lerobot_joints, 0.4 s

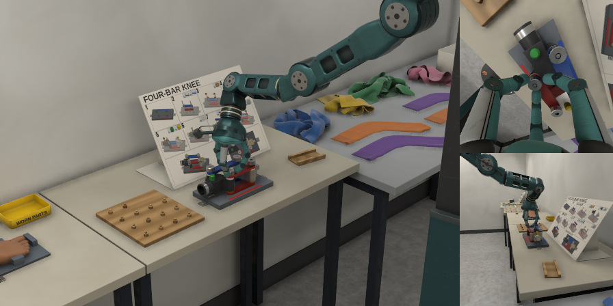R joints 5 45 34 37 -95 66, 574 26 96, 0 0 -100, 30 -95 0, 27, tips 0 -22 152, 19 11 152, -18 10 152. Torso joints 832. Base. Camera -598 1562 1052, 55 -72 -42, -80 -60 -1
{"j1.pos": 4.6, "j2.pos": 45.3, "j3.pos": 33.8, "j4.pos": 36.7, "j5.pos": -95.4, "j6.pos": 65.8, "grip.pos": 18, "thumb_x.pos": 0.0, "thumb_y.pos": -22.2, "thumb_z.pos": 152.1, "index_x.pos": 18.9, "index_y.pos": 10.9, "index_z.pos": 151.9, "middle_x.pos": -18.2, "middle_y.pos": 10.5, "middle_z.pos": 152.4, "t1.pos": 831.9, "forward.pos": 0.0, "left.pos": 0.0, "turn_left.pos": 0.0}

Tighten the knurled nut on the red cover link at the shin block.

{"j1.pos": 4.7, "j2.pos": 44.8, "j3.pos": 34.6, "j4.pos": 37.0, "j5.pos": -95.1, "j6.pos": 66.9, "grip.pos": 4, "thumb_x.pos": 0.0, "thumb_y.pos": -9.9, "thumb_z.pos": 147.3, "index_x.pos": 3.8, "index_y.pos": 2.0, "index_z.pos": 144.7, "middle_x.pos": -2.6, "middle_y.pos": 1.4, "middle_z.pos": 144.6, "t1.pos": 831.9, "forward.pos": 0.0, "left.pos": 0.0, "turn_left.pos": 0.0}
